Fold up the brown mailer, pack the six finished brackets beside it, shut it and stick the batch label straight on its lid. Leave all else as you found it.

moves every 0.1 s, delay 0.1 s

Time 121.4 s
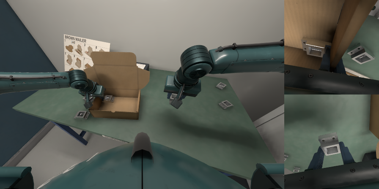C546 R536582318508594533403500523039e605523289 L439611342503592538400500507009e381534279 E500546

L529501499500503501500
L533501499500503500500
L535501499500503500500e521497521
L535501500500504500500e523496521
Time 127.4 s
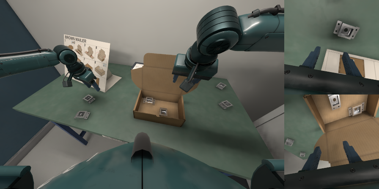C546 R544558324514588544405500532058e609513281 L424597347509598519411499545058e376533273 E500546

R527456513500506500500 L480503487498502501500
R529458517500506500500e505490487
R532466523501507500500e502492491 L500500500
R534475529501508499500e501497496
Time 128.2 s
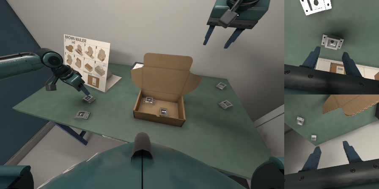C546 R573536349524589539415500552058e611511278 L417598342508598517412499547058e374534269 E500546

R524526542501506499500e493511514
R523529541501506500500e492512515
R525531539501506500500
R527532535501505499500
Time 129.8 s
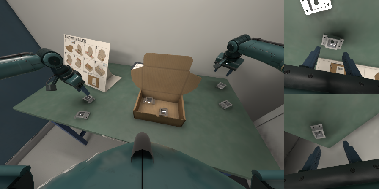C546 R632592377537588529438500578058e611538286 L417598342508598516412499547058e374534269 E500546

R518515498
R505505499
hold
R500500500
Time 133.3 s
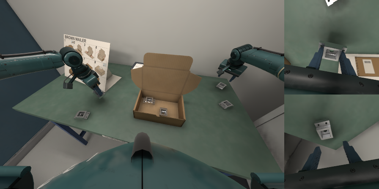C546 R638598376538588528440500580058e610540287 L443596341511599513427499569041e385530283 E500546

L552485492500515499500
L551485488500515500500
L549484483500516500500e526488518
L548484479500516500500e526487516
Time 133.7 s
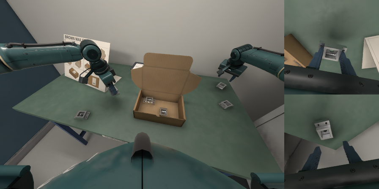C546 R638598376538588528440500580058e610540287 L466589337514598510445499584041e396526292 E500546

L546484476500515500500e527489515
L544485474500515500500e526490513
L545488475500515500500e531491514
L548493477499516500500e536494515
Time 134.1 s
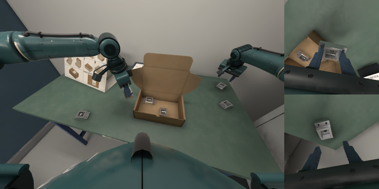C546 R638598376538588528440500580058e610540287 L486583326516599507466499594041e409522299 E500546

L551499481499516500500e541499516
L553504485500515499500e545502515
L553508490500515499500e547506513
L552511493500515500500e549509510
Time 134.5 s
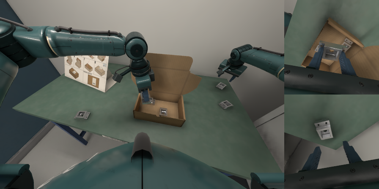C546 R638598376538588528440500580058e610540287 L509583318517599502490500599041e429522305 E500546

L551514494500515500500e550511507
L550517494501515499500e549514504
L543527495501513499500e543518501
L534537497500510500500
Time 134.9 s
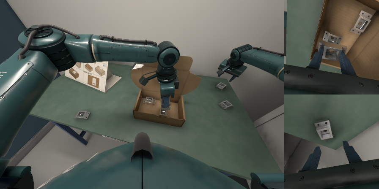C546 R638598376538588528440500580058e610540287 L532590315517599498513500599041e450528307 E500546

L521541500500505500500
L508539501
L501532501
L499524501
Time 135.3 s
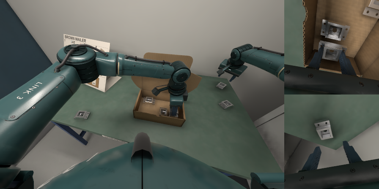C546 R638598376538588528440500580058e610539287 L539607314516599497519500598041e457538307 E500546

L499512501
hold
hold
R502513496500502500500 L500503500500500500513
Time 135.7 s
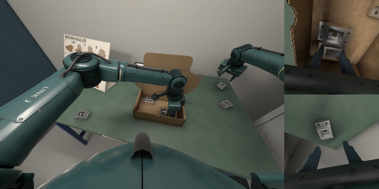C546 R638598376538588528440500580058e610539287 L539611315517598497519500598041e457540307 E500546

R504524492500503500500
R504527493
R502523497
R500518499e498505503
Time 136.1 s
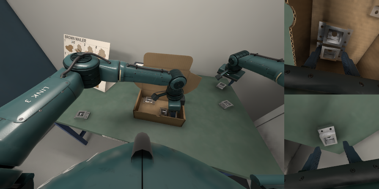C546 R639607374538588527442500582058e611544286 L539611315517598497519500598054e457540307 E500546

R500513500 L499500500500499501500
R500507500 L499486500501495500500
R500503500500500500460 L499469500501489500500e497478500
R500499500500500500460 L496457499500485500500e493470499
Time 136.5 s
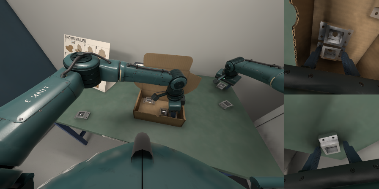C546 R639612373538588527442500582058e610545286 L539607315517599498514499599054e456536307 E500546

R500500500500500500460 L492454498500483500504e489469498
R500500500500500500460 L481461498500482500500e479472498
R500500500500500500490 L470469498500482500500
R500500500500500500490 L460478497500482500500
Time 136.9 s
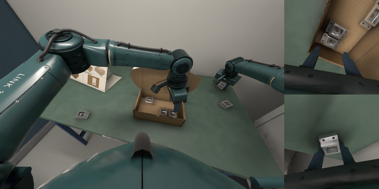C546 R640612373539588527442500582040e611545286 L531587314517599503484499599058e447523306 E500546

R499500500500500500490 L452485498500482500500
L448492501500482500500
R499497500 L447497504499482500500e453492491
R498483500500498500500 L447501507499482500500e453494488
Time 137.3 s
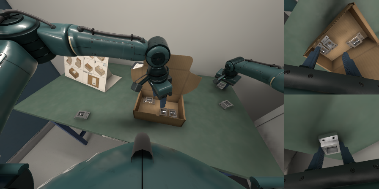C546 R639612373539588527442500582039e611545286 L509583314516598508457499590058e426518304 E500546

R494467500500496500500 L448502509500482500500e455498486
R482458499500495500500 L447503510500482500500e455501483
R470458498500495500500 L448503510500482500500
R464459498500495500500 L448504510500482501500
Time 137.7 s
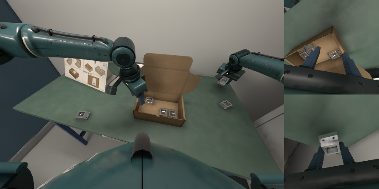C546 R634598373537588530437500578039e614537283 L489584318514598512437500578058e405518296 E500546

R462460498500495500500 L448505509499482501500
R462461498500495500500 L448505506499482500500e463506474
R461461498500495500500 L448507504500482500500e464506471
R461461497499495500500 L450508501501482500500e467508470
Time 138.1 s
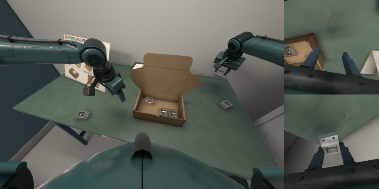C546 R617580372535588533431500573039e614530282 L466586321510598514418500557058e389521284 E500546

R461461496499494500500 L450509498500482500500
R461462493500494500500e494481501 L450511494500482501500
R462463489500495501500e494481500 L450513491500482501500
R462463486500495500500e494483500 L451514488500482500500
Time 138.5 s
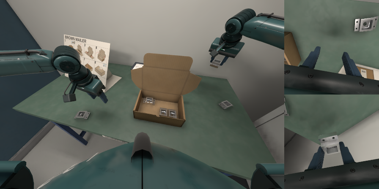C546 R600563370532588535425500567039e611522282 L444591320505598517405500533058e375528269 E500546

R462464483499494500500e494484500 L453515486500483500500
R463466478499494500500e496485498 L457515486500484500500
R464468475500494500500e497484496 L464513487499486500500
R465470471500495500500 L479507492499492501500
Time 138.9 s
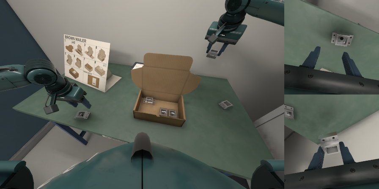C546 R583548362529588538420500560039e610515281 L424597314502598518400500508058e367535252 E500546

R466471469499495500500 L493503497500497501500
R467473467499495500500
R466476465500494501500
R463482464500494501500
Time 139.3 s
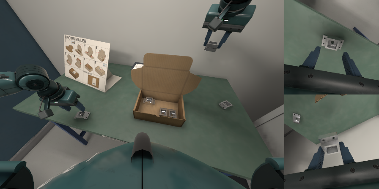C546 R568535348526588540415500553039e608510279 L420598313500598518400500502058e366535250 E500546

R461490465499493500500e491481495
R459503469499493500500e490480495
R458516471499493500500e490489502
R462529478499493500500e490499510
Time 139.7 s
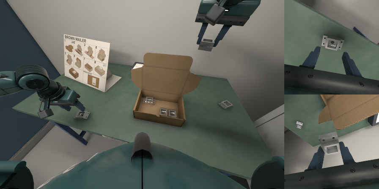C546 R551533333521588543410500544039e604502279 L420598313500598518400500503058e367535251 E500546

R466538485499493501500e490505514
R468544489500494501500e489508516
R471547492500494501500e487511518
R473547493500494500500e485512519
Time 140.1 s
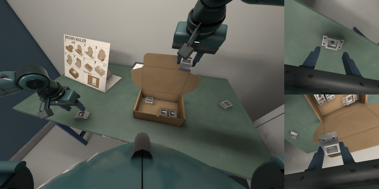C546 R536550326517588544406500535039e599506286 L420598313500598518400500503058e366535251 E500546

R474548493500495500500e482514521
R473547494500495500500e480521524
R473547494499494501500e479523523
R475548494499494501500e478523521
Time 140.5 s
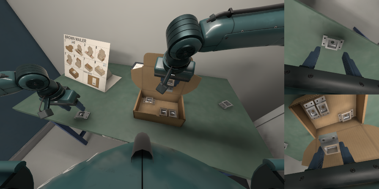C546 R524571324513588545404501527039e590514296 L420598313500598518400500503058e366535251 E500546

R478548494500495500500e477522519
R482550495500496500500e478523516
R487551497
R492547498
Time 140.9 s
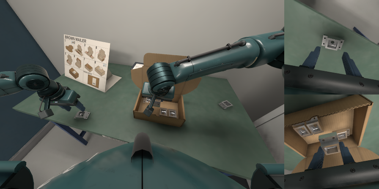C546 R515593321510588546402501521039e580524303 L420598313500598518400500503058e367535251 E500546

R497541499
R499531500
R500522500
R500512500
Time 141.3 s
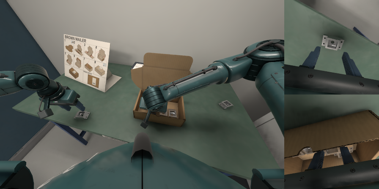C546 R514609321510588546402500520039e577534306 L420598313500598518400500503058e366535250 E500546

hold
hold
R500501499500499500500 L499518503
R500501499500499500510e499496500 L498534506
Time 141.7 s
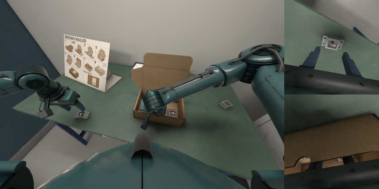C546 R513611321510588546402500520039e577534306 L420599313500598518400500503058e367536251 E500546

R501501500500500500508 L498533505
R501501500 L500523502
L501512500
hold
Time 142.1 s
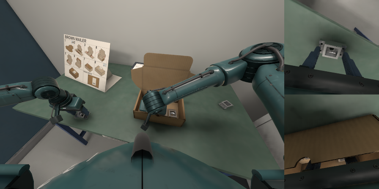C546 R514611321509588546402500520047e577533306 L420611314500598518400500503058e367538254 E500546

L499501500500500500460
L499501500499500500460
L499501500499500500460
L500501499500500500460
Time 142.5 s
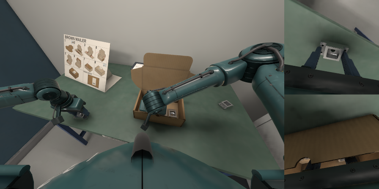C546 R513611321509588546402500520047e577534306 L420612315501598517400500503044e367538254 E500546

L500501499500500500460
L500501499500500500490
R500497500500501500500 L500501500500500500490
R500483500500506500500 L500501500500500500490
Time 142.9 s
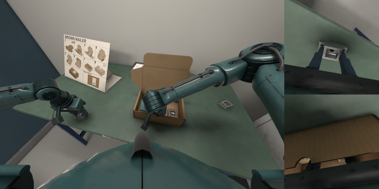C546 R514611321509588546402500520047e577533306 L420612314501598518400500503041e367538254 E500546

R501468500499512500500
R502459500499515501500
R504455501500517501511e499476496
R508454501500518501500e501474494
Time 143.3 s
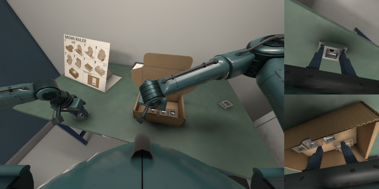C546 R514596321517589543407499538047e576525305 L420612314501598518400500503041e367538254 E500546

R512455501500519501500e505476492 L500498500500501500500
R517457502500518501500 L502485500500507500500
R520457502500518500500 L505471502500514500500
R523457502500518500500e511473486 L513466504500517500500
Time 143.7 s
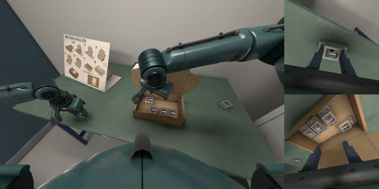C546 R521576322527589537421497562058e580515300 L420607314502598517401500510041e367537252 E500546

R524458503500518501500e511467481 L521467507500518500500
R525459503500518501500e510462476 L526469509500519501500e509483521
R524460503499518501500e507461473 L528471510500519501500e511481523
R525461503500518501500e506465472 L529472510500518500500
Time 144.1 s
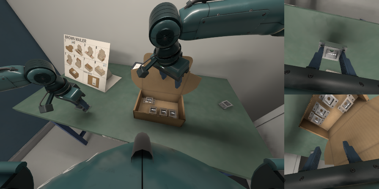C546 R532556323535590527445497583058e585500290 L431592318506598516409499541041e370530261 E500546

R526463504500518500500e506473475 L530472509500518499500
R528468505500518500500e505478477 L531474509500518500500
R529474507500518501500e505483480 L532477508500519500500
R531480508500518501500e505487482 L533481506500519500500
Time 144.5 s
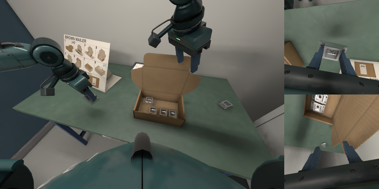C546 R543543325540590518466496594058e588489280 L443582322510599514421500562041e378523271 E500546

R532485509500518501500e506492487 L534483504500518500500
R534491510500518501500e509499493 L536486503500518500500
R537497511500518500500e511504497 L538490502500518500500
R539503513500518500500 L539493500500519499500
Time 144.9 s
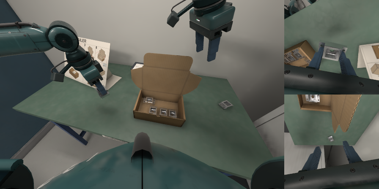C546 R558537329542591506494496600058e592488276 L459575324514599510442500581041e387518282 E500546

R539507514500518501500 L540495498500519499500
R540513514501518501500 L541497498500518500500
R541517515501518500500 L541499498500518500500e531495521
R540520513500518501500 L540502497500518500500e530497519
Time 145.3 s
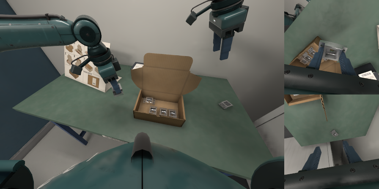C546 R575542335541591495522496598058e597494277 L477573323516599505467500595041e400516292 E500546

R537523511500517501500 L538505498501518500500e531501519
R535526509500517501500 L534512498500518500500e528505517
R534528506500518501500 L530520499500518500500
R532529504500518500500 L524529501500519499500
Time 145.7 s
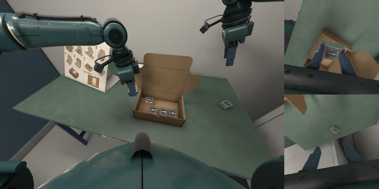C546 R591552339536592483547498588058e602501280 L493577322517599501495500600041e413518300 E500546

R531532502500518500500 L519535501500518499500
R528535499501518501500 L513541501500513500500
R526537497501518501500 L510545501500507500500e511521508
R524539495500517501500e514526501 L505544500500503500500e508519506
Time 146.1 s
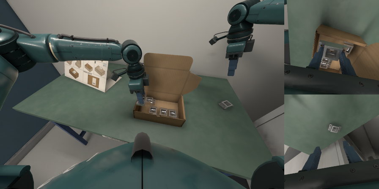C546 R605567339529592475570498571058e607510281 L501594322517599496518501598041e420528305 E500546

R522540493500517501500 L501539500e505518504
R523542492500518501500e514528499 L500531501
R522542491500518501500e513528498 L500522500
R521540492500517501500 L500512500
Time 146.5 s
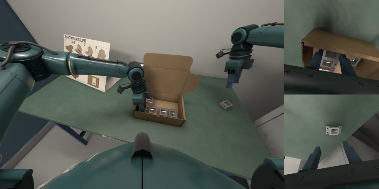C546 R615585336520592467587499550058e613522281 L502609322517598496520500598041e422535306 E500546

R518535493501515501500
R510520496501509501500
R503506499
hold
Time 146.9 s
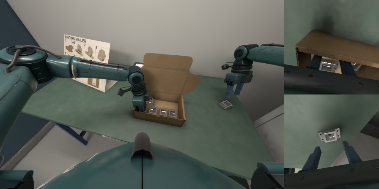C546 R621597333512593465594500533058e615527280 L502611322517598496520500598041e422535306 E500546

hold
R499512496e504508498 L499501500501500500513
R499525493e506514496
R500527493
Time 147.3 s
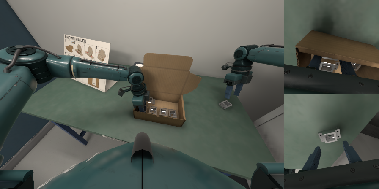C546 R621602332513593465594500534058e616530279 L501611322517598497520499598054e421535306 E500546

R499522496
R500517498
R500513500 L500498500499499500500
R500507501 L500487500499493501500
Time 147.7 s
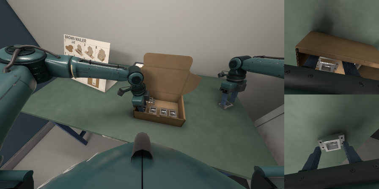C546 R621609331513593465594500534058e616534280 L501611322517598497520500598054e421535306 E500546

R500502500500500500460 L501474500499486501500
R500500500500500500460 L500467499499483502500
R500500500500500500460 L499467499499482502500
R500500500500500500460 L497469499499482501500e497478495
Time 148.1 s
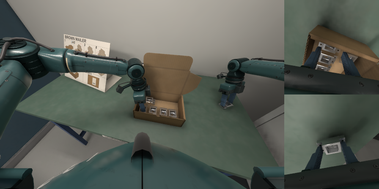C546 R621611331513593465594500534042e616534280 L501600322515599499499502600054e421528305 E500546

R500500500500500500490 L493472498499483501504
R500500500500500500490 L487475496499483502500
R500500500500500500490 L481479494498482502500
L476484494498482501500
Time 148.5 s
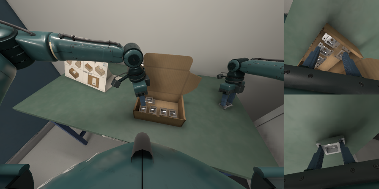C546 R621611331513593465594500534041e616534280 L497588321513599501472503596058e416520302 E500546

R500497500500499500500 L472488493499482501500
R498484501500494500500 L470492494499483502500
R495469503500487500500 L469496495498483502500e477493486
R487463508500483499500 L468501496498482502500e476495485
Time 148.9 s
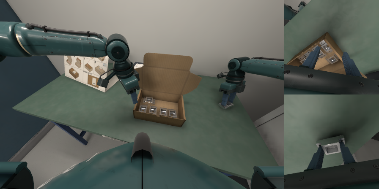C546 R620606331515593466592500540041e617531278 L485583318511599502447504585058e405517295 E500546

R479463514500482499500 L468503498499482501500e477499485
R473465517499482500500 L468506499499483501500
R472466518499482500500 L467507499499483502500
R472467515500481500500 L467507499498483502500
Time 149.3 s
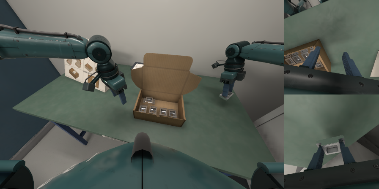C546 R611590337524593471577500563041e612524282 L470585317508600503426504567058e395517289 E500546

R471467512500481500500 L468506499498482502500
R471468507500482500500e488481505 L468505498499482502500
R471469502500482500500 L467503498499483502500
R471469496500481500500 L468500497499483501500e481502479
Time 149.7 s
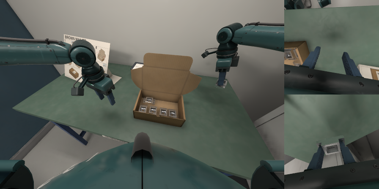C546 R598576342531593479556500583041e607516284 L456587316505600502411503545058e385520281 E500546

R470470491500481500500 L469498496499482501500e483501479
R470471486500482500500 L469496495498482502500e483503479
R470471481499482500500 L469494494498483502500e484503478
R470472479499482500500 L470491493499483502500
